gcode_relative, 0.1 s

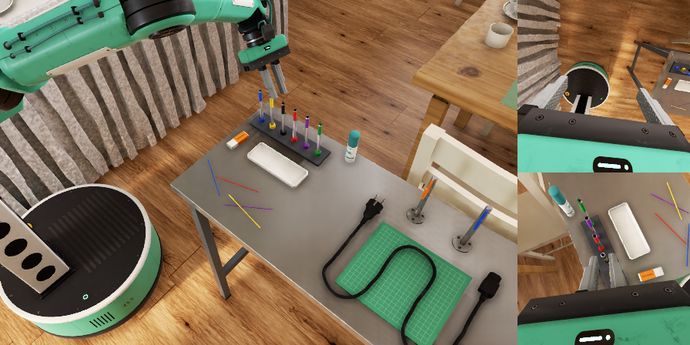R 560 -553 147, -15 -55 -82, -97 26 0, 17. L 583 -115 391, 0 0 -100, 0 -100 0, 110. Camera -11 -1045 821, 42 43 -80, 66 -75 -5

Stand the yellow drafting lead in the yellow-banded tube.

T1 G91 G1 X-10.3 Y-4.6 Z1.4 A3.8 B-0.9 C0.2 S16.7
